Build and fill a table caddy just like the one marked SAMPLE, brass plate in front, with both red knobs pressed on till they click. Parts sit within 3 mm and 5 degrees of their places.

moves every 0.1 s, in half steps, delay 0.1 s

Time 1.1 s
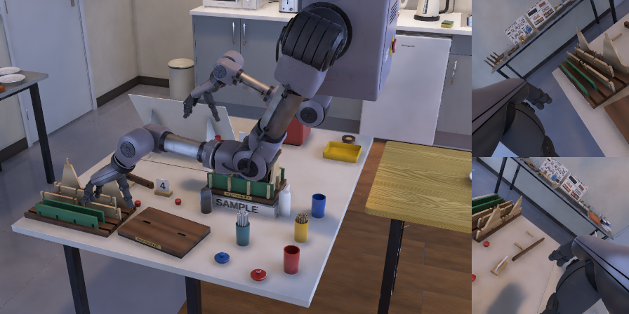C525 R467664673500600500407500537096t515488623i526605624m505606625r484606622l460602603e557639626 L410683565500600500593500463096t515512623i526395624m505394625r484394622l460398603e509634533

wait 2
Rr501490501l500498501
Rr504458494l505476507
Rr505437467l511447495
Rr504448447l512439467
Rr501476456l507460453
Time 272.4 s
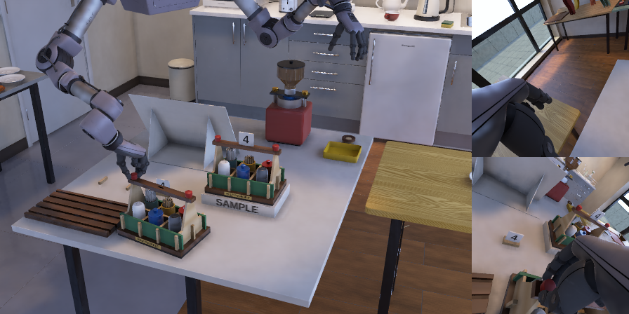C525 R416687611501600497578501562014t515533624i522562625m505562624r488543556l472540551e354610654 L591615700483598495440493580096t515512623i526395624m505394625r484394622l460398603e532612762

hold
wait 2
R500506500
R500510500t502522492i499488496m500489496
R500508500t500507498i500496499m500496499
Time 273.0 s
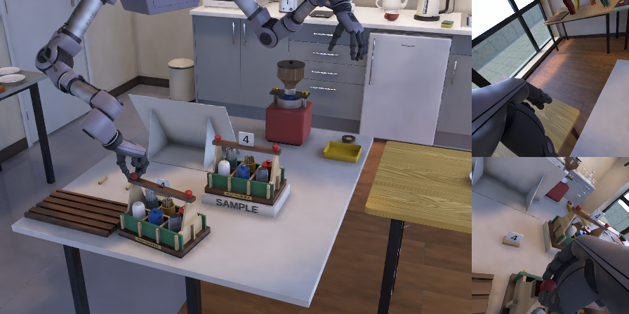C525 R416687611501600497578501562014t515533624i522562625m505562624r488543556l472540551e354610654 L591615700483598495440493580096t515512623i526395624m505394625r484394622l460398603e532612762

Rt500499500i500501500m500501500
hold
Ri500501500
Rt500500499i500501500m500501500
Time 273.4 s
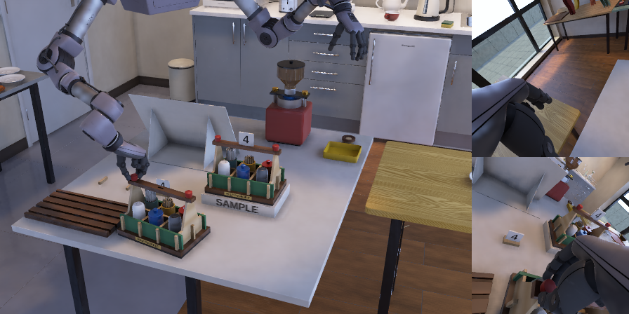C525 R416688611501600497578501562018t515531624i522564625m505564625r488543556l472540551e354610654 L591615700483598495440493580096t515512623i526395624m505394625r484394622l460398603e532612762

Rt500498500i500503500m500503500
Rt500493500i501506500m500507500r500499503l500499502
Rt500492501m500507500r500498506l500499504
Rt500495500i500503500m500503500r500497507l500499504
Rt500499500r500499505l500499505
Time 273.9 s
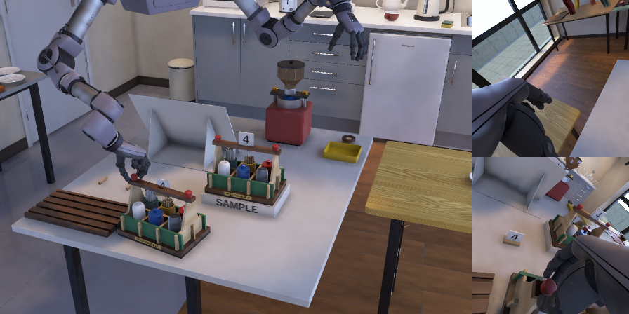C525 R416688611501600497578501562029t515525624i522569625m505570625r488542559l472539553e355610654 L591615700483598495440493580096t515512623i526395624m505394625r484394622l460398603e532612762

Rm500498500r500500504l500499504
Rr500500503l500499504
hold
hold
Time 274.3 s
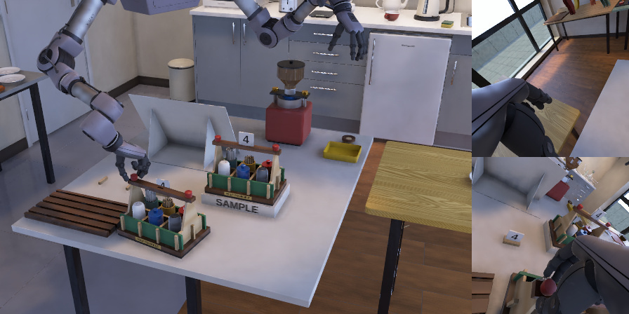C525 R416688611501600497578501562030t515524624i522570625m505569625r489540566l473538559e355610654 L591615700483598495440493580096t515512623i526395624m505394625r484394622l460398603e532612762

R500478500t500503500i500496500m500498500
R502460505500498500500t500504500i499495500m500496500
R509460530500490500500i499495500
R521476560502484501500t500503501i500496500m500496501
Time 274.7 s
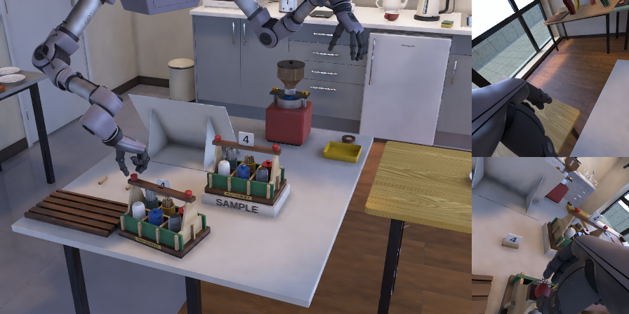C525 R417683612501600497577501563024t515527624i522566626m505566625r489540566l473538559e352607653 L591615700483598495440494580096t515512623i526395624m505394625r484394622l460398603e532612762

R528502580502480501500t500503501
R528526584502478501500t500507499i500495499m500497499r500500499
R530542585502476501500t500501500i500499500m500499500r500500501
R528550584502474501500t499500500i500501500r500500501
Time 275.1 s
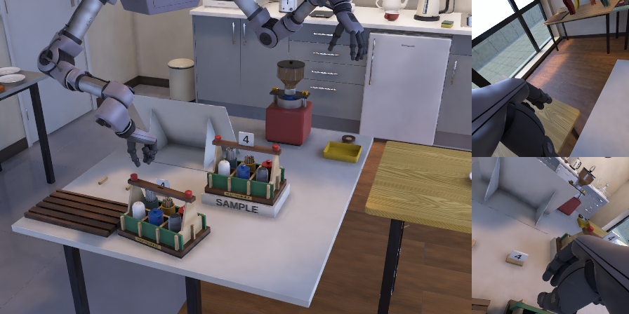C525 R422685628501600498567501574015t515532624i522561625m505563625r489540566l473538559e352612661 L591615700483598495440493580096t515512623i526395624m505394625r484394622l460398603e532612762

R529552578502474501500r500500501
R528556577502474501500
R525560574502476501500r500500499
R524564571502476501500
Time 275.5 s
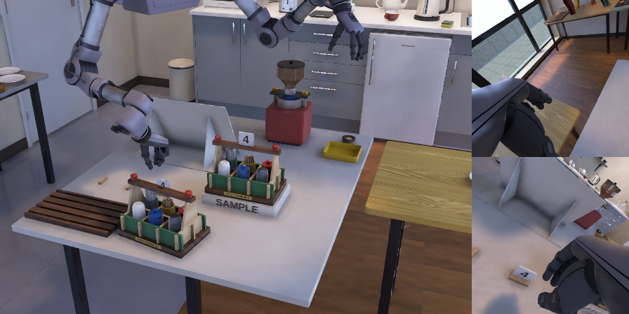C525 R428697645501600499551500586018t515531625i522563625m505563626r489540567l473538559e366625679 L591615700483598495440494580096t515512623i526395624m505394625r484394622l460398603e532612762

R522564563501478503500
R519564555499482502500
R512552533500488500500
R504538513500494500500
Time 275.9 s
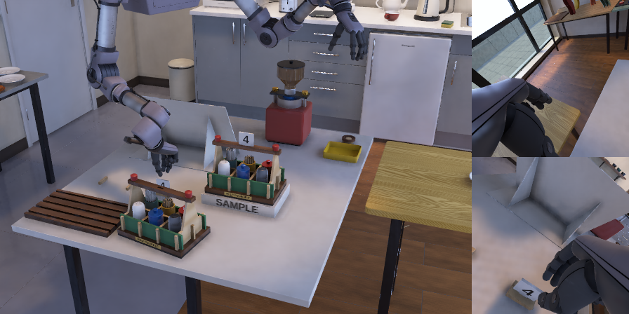C525 R433710658500600500538500592018t515531625i522563625m505563626r489540566l473538559e381631692 L591615700483598495440493580096t515512623i526395624m505394625r484394622l460398603e532612762

R501522503
hold
R500500500
hold
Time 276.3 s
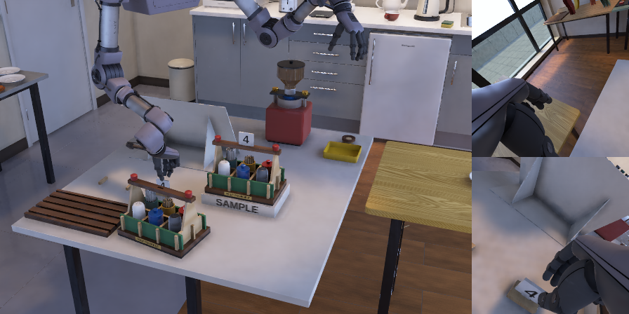C525 R433714659500600500537500593018t515531625i522563625m505563626r489540566l473538559e385632693 L591615700483598495440493580096t515512623i526395624m505394625r484394622l460398603e532612762

hold
hold
R500514500
R500528500499498502500
R502534501
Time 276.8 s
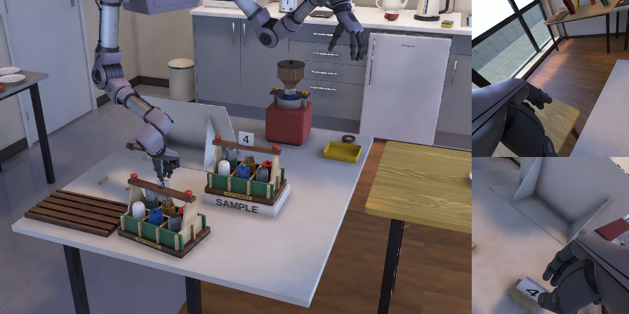C525 R433716659500600500537500593018t515531625i522563625m505563626r489540566l473538559e385632693 L591615700483598495440493580096t515512623i526395624m505394625r484394622l460398603e532612762

R502534501
R500532500
R499526502
R500514500
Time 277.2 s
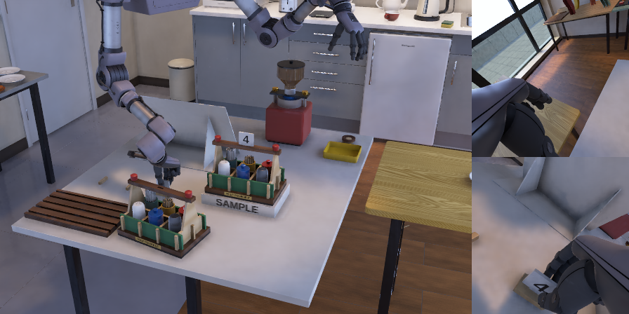C525 R433723659499600500536500593018t515531625i522563625m505563626r489540566l473538559e389633691 L591615700483598495440493580096t515512623i526395624m505394625r484394622l460398603e532612762

hold
hold
Rt500503500i500498500m500497500
Rt500506500i500495500m500494500
Rt500506500
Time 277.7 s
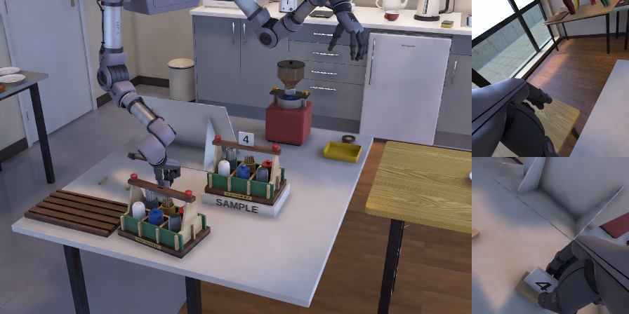C525 R433725659499600500536501593015t515532625i522562625m505562626r489540566l473538559e390633690 L591615700483598495440493580096t515512623i526395624m505394625r484394622l460398603e532612762

Rt500506500i499495500m500494500
Rt500506500i499495500m500494500
Rt500506500i499495500m500494500
Rt500501499i499494499m500498499
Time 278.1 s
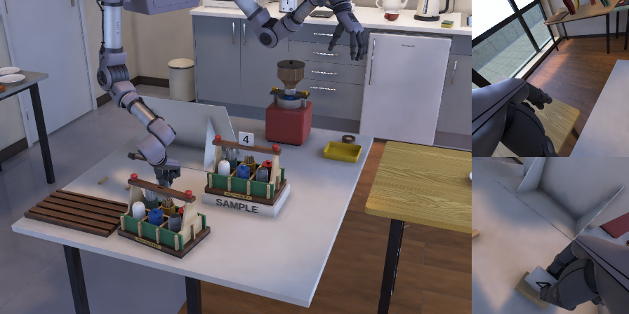C525 R433725659499600500536501593003t515538625i521557626m505555626r489540566l473538559e390633690 L591615700483598495440493580096t515512623i526395624m505394625r484394622l460398603e532612762

Rt501508498i500497499m500497498
Rt502516494i500494497m500493496r500500498l500500498
Rt503524491i499492496m500490495r500500497
R500498500i499490496l500500497
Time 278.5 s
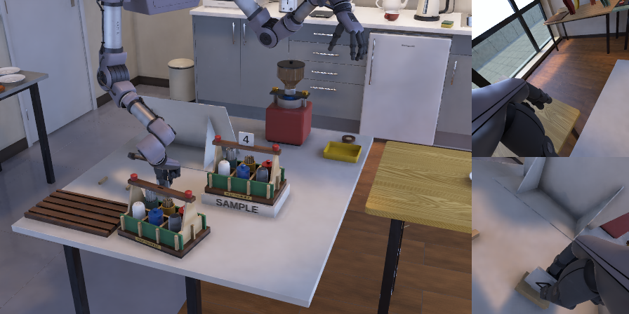C525 R433725659499600500536501593000t515539625i521555625m505554626r489540565l473538558e390633690 L591615700483598495440493580096t515512623i526395624m505394625r484394622l460398603e532612762

R500480500m500489494r500500497
R502456496i499489496r500500497l500500498
R503438481497502501500l500500498
R505426464494504503500r500500497l500500498
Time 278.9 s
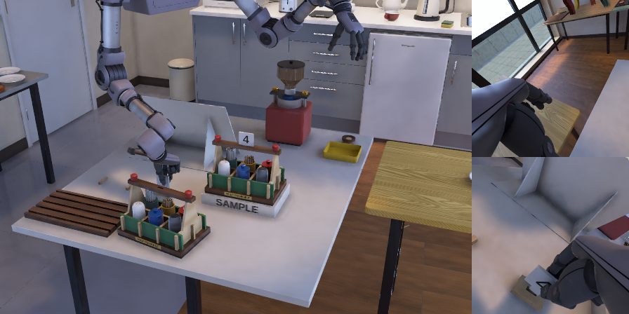C525 R433718659499600499536501593000t515540625i521555625m505554626r489540561l473538556e388633692 L591615700483598495440493580096t515512623i526395624m505394625r484394622l460398603e532612762

R508422446493504505500
R512426434493506505500r500501497l500501498
R514430424491506504500
R514436420491506504500
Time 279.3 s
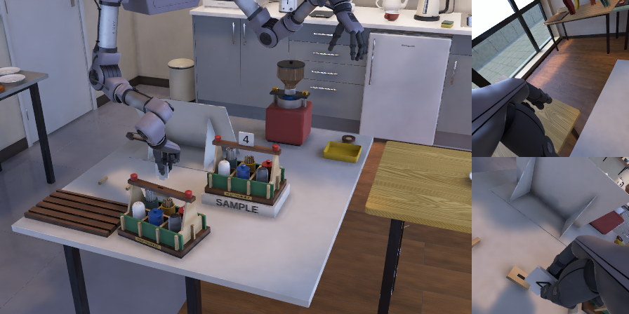C525 R435702647496600493540508592000t515540625i521555625m505554626r488541558l473538553e384632688 L591615700483598495440493580096t515512623i526395624m505394625r484394622l460398603e532612762

R514440417491506504500r500501499l500501498
R515444413490506506500
R515448415490506506500
R515450413492506507500r500501499l500501499
